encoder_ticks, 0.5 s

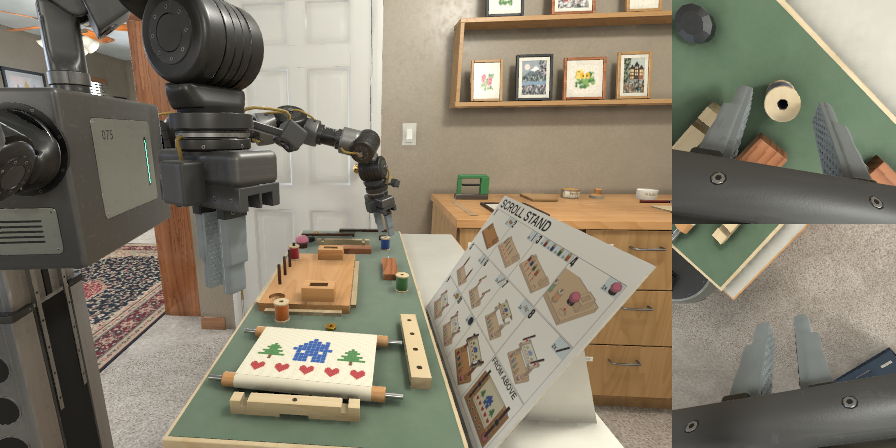R joints 147 54 -134 125 -79 29 -81, 400 -399 264, -1 0 -100, 79 -61 0, 18. L joints 99 27 -125 50 -60 14 -39, 716 415 86, 23 10 -97, 37 -93 0, 50. Torso joints 713. Base. Camera 490 -741 399, 5 97 -24, 100 -6 -1
3725,2667,527,3468,1152,2373,1121,18,3173,2354,622,2622,1366,2212,1604,50,713,0,0,2048

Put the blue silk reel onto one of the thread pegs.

3725,2667,527,3468,1151,2373,1121,18,3123,2353,629,2610,1409,2186,1610,50,713,0,0,2048
